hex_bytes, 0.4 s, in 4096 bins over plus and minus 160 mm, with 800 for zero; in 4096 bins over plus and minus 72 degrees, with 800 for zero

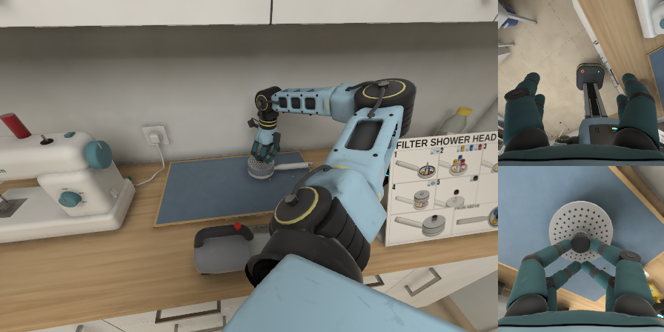R 61 444 576, 0 100 0, 73 1 68, 22, tips 18 -19 130, 19 19 131, -19 8 128, -19 -7 128. L -484 102 -16, 0 100 0, 44 0 90, 112, tips 19 66 131, 19 -66 131, -19 -66 131, -19 66 131. Base. Head -64 40. Camera 532, 0 64 77, 100 0 0

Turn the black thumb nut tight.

8217A481A7FB806AAEF337FF7E381880083682580083E8318007C2831800800800800800800000800800800800800800800800800800800800800800800800800
